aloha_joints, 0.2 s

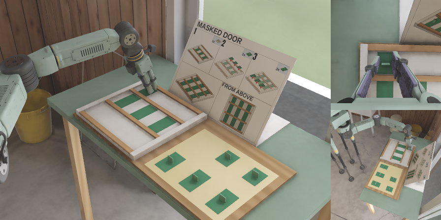R joints -68 93 84 71 94 77 -17, 835 356 48, 34 7 -94, 24 -97 1, 31. Torso joints 617. Camera 273 -821 854, 39 72 -58, 88 -48 -1
[-1.188, 1.623, 1.472, 1.234, 1.645, 1.339, -0.298, 0.26, 0.617]

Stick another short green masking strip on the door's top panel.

[-1.188, 1.623, 1.473, 1.235, 1.646, 1.339, -0.298, 0.28, 0.617]
